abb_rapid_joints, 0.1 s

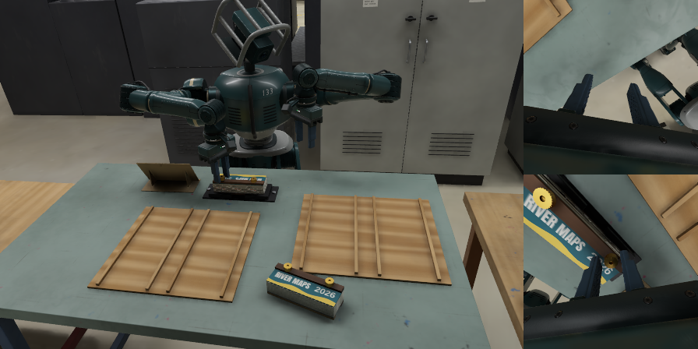R joints 116 27 -103 95 -67 87 15, 454 -90 73, 0 1 -100, 75 -66 0, 28. L joints 111 48 -80 116 -66 105 -164, 359 175 129, 1 -1 -100, -84 -55 0, 50. Torso joints 251. Base. Camera 1509 87 696, -86 -4 -51, -1 100 -7
T_ROB_R: MoveAbsJ [116.1,27.3,-103.3,94.9,-67.2,87.1,15.4], vmax, fine, tool0;
T_ROB_R: g_MoveTo 27.8;
T_ROB_L: MoveAbsJ [110.5,47.8,-79.9,116.3,-65.8,105.2,-163.8], vmax, fine, tool0;
T_ROB_L: g_MoveTo 50.3;
Set_torso [250.7];
Set_base [0.0,0.0,0.0];

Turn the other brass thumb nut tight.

T_ROB_R: MoveAbsJ [114.2,27.7,-100.9,94.8,-68.6,88.8,-11.5], vmax, fine, tool0;
Set_base [0.1,0.0,0.0];
